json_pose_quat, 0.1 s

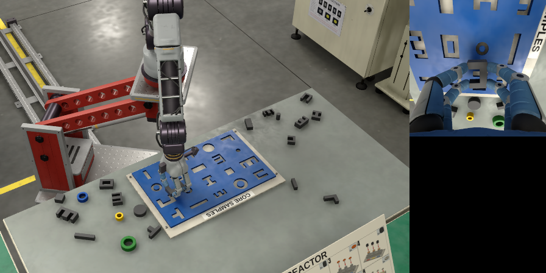R 403 -494 56, 0 1 -100, 70 -72 -1, 30, tips 18 -23 146, 18 23 146, -18 23 146, -18 -23 146. Base. Camera 644 -1684 1443, -9 72 -69, 99 13 1
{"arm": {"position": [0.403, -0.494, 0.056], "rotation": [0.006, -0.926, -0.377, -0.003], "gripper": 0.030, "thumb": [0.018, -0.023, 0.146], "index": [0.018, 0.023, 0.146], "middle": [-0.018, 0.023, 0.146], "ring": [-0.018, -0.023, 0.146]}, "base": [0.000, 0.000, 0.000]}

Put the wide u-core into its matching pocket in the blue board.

{"arm": {"position": [0.382, -0.520, 0.046], "rotation": [0.003, -0.938, -0.347, 0.001], "gripper": 0.015, "thumb": [0.018, -0.008, 0.141], "index": [0.018, 0.001, 0.138], "middle": [-0.018, 0.001, 0.138], "ring": [-0.018, -0.001, 0.138]}}
